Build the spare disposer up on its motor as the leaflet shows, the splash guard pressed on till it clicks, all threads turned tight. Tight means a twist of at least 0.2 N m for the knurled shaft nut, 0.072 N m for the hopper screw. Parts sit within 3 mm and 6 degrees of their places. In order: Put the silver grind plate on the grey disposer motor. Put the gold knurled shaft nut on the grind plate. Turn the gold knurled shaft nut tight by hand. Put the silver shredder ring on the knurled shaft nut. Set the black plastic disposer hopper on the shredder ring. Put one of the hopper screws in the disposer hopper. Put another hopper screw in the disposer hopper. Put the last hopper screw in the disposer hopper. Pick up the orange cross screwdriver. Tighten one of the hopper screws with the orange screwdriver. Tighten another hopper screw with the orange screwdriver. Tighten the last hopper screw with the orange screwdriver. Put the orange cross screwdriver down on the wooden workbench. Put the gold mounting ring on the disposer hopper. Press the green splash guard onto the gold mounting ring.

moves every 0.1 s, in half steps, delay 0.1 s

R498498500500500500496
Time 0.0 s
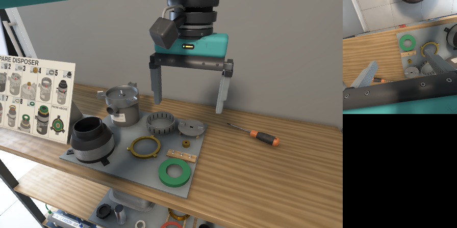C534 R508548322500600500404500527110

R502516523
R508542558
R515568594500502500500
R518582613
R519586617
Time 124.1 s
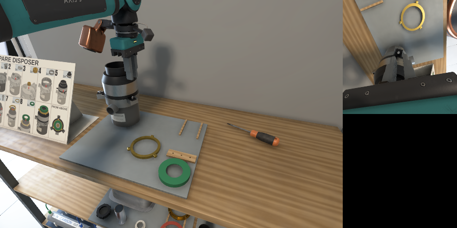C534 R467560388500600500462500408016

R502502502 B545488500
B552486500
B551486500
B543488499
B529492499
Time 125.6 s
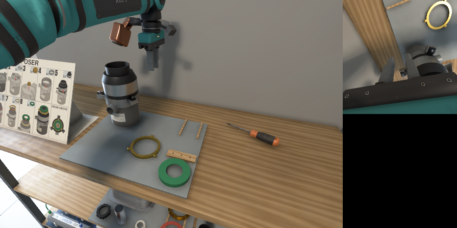C534 R484561412500600500461500408037

R624544454500510500500
R624544454500512500500
R622544453500512498500
R624544456500512498500
R624544454500510498500
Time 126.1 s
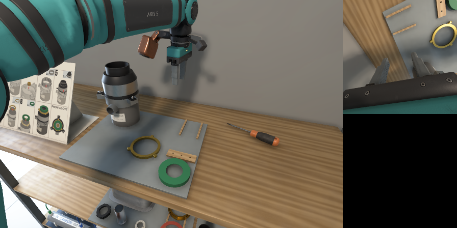C534 R509571403499600500454500411052

R624544454500510498500
R622544453500510500500
R622544453500512500500
R622544455498512500500
R624544456498512498500
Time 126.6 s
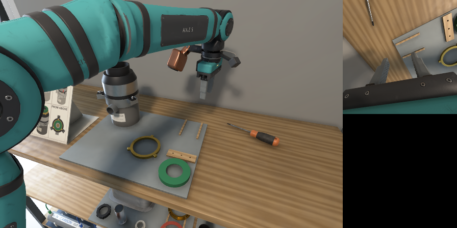C534 R535580393499600501447500415052

R622544455498512498500
R622544455500510498500
R622544455500510498500
R622544453500510498500
R622544453500512498500
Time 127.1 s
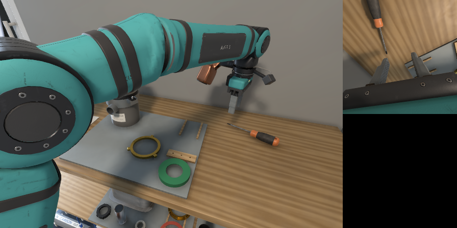C534 R560590384499600500441500419052

R622544453500512498500
R622544455500512498500
R622542455500510498500
R616542456498510500500
R583528469
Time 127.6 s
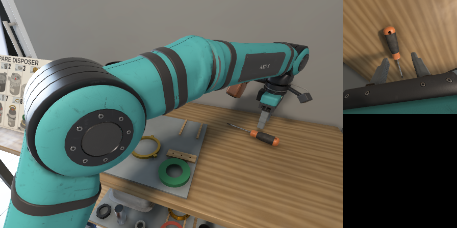C534 R586599375500600501435500424052

R544514482
R511502494500502498500
R498494498
hold
hold
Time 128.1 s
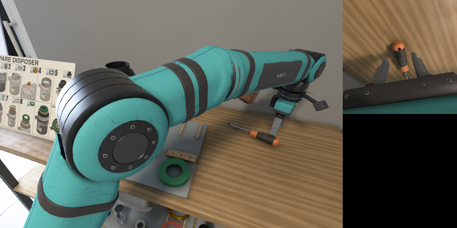C534 R594602372500600500433500426052

hold
hold
R494496501
hold
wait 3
R496520499
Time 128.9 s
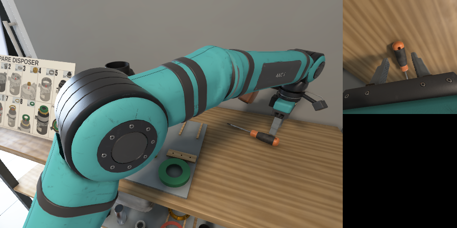C534 R594602373500600500433500426052

R496542501500498500500
R496560501
R498560502
R498552500
R498546500
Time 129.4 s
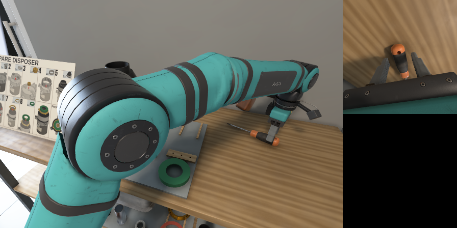C534 R593612373500600500433500426052

R498532498
hold
hold
hold
hold
R498496500500500500460
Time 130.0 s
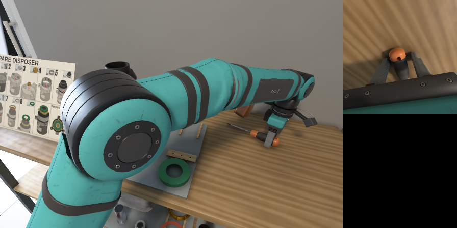C534 R593617373500600500433500426052

R498496500500500500460
R498496500500500500460
R496496499500500500490
R498482500500500500490
R498456500500500500490
R493432495498498498500
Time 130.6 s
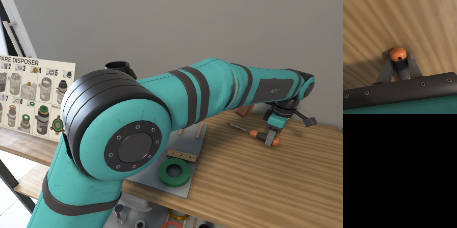C534 R593617373500600500433500426032

R484420489495494493500
R466420475489488484500
R446424462479478472500
R430426450472472462500
R421428445469468458500
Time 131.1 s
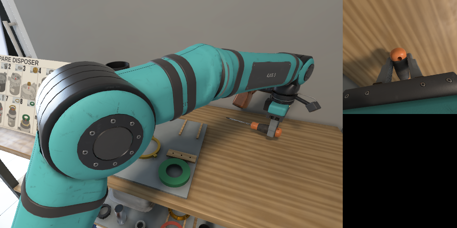C534 R590604370507600495437500422032

R419428444472468454500
R418430446474468454500
R420432449476468453500
R424434451478468451500
R434454461483474458500
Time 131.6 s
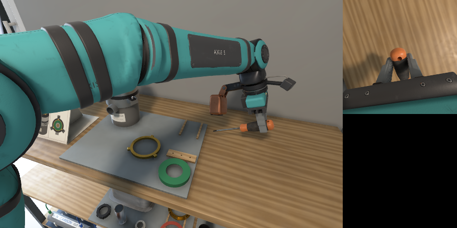C534 R574590359541589481457500410032

R450482474491482474500
R466516488
R478538498498498498500
R486538501
R490524500
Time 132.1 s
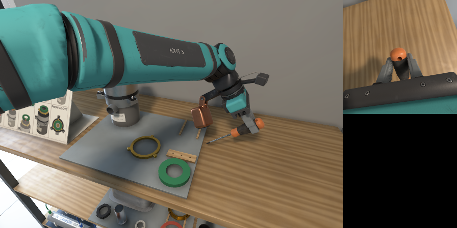C534 R564587354559578481469500405032

hold
hold
hold
hold
R498502500500500500505
R496506499
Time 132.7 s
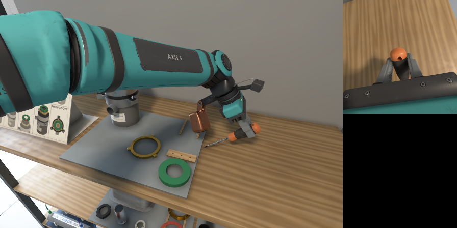C534 R563591355559578480468500405032

R489506502
R481500505
R472486507503500507500
R466472510506500513500
R461462511508500522505
